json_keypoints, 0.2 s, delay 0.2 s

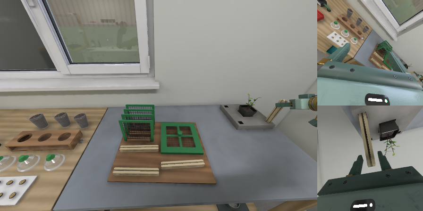R 448 -825 173, 76 -24 -60, 29 96 0, 44. L 302 364 425, 84 -22 -50, 1 -91 42, 110. Base. Head -19 35. Camera 187 -28 522, 77 -26 -58, -32 -95 0
{"right": {"points": [355.8, -797.2, 244.6, 438.2, -856.1, 172.7, 456.9, -794.9, 172.5]}, "left": {"points": [201.7, 390.6, 484.3, 303.2, 305.2, 452.2, 301.5, 422.9, 397.0]}, "base": [0.0, 0.0, 0.000], "head": [-0.324, 0.614]}

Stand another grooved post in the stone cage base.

{"right": {"points": [357.7, -772.0, 297.8, 433.5, -828.9, 217.5, 455.5, -768.9, 221.3]}, "left": {"points": [201.7, 390.8, 484.2, 303.2, 305.3, 452.1, 301.6, 423.0, 396.9]}}
